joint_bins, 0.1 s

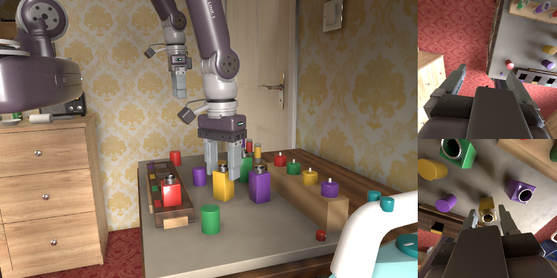R joints -17 50 19 95 1 16 -18, 435 -72 82, 0 0 -100, 57 -82 0, 50. L joints 21 22 24 102 0 31 -21, 410 321 227, 1 0 -100, -1 -100 0, 94. Torso joints 810. Base. Camera 262 -658 291, 23 95 -22, 97 -25 -4

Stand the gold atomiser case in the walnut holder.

128 128 128 127 128 129 128 137 128 128 128 128 128 128 128 255 128 128 128 128
